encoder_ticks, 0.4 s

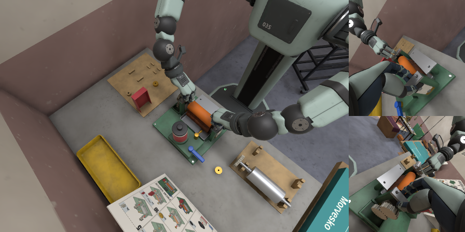R joints 128 19 25 91 -8 -40 -84, 516 -81 135, 1 0 -100, -1 100 0, 17, tips 13 23 105, 20 52 106, 5 53 106, -9 34 55. L joints 130 14 16 91 -21 -39 -77, 514 88 135, 0 0 -100, -1 100 0, 18, tips 13 -23 105, 20 -54 105, 6 -54 106, -8 -34 55. Torso joints 693. Base. Camera 779 164 715, -26 -34 -90, -72 69 -5
3505,2260,2330,3082,1952,1595,1094,17,13,23,105,20,52,106,5,53,106,-9,34,55,3526,2212,2227,3078,1811,1601,1174,18,13,-23,105,20,-54,105,6,-54,106,-8,-34,55,693,0,0,2048

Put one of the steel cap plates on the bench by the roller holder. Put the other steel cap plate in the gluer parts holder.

3504,2260,2329,3082,1952,1595,1093,1,14,36,101,19,46,104,5,47,103,-9,34,52,3526,2212,2227,3079,1812,1601,1174,1,14,-37,101,20,-49,104,5,-47,103,-8,-34,53,693,0,0,2048
